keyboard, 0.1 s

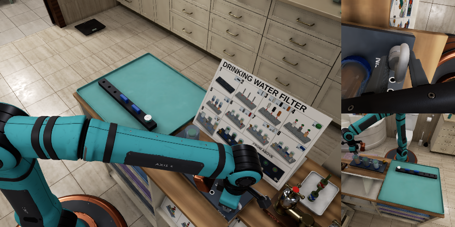R 157 770 321, 0 100 0, -47 0 -88, 29. Camera 844, -2 74 67, 100 3 0

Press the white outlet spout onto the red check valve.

> f2 x29
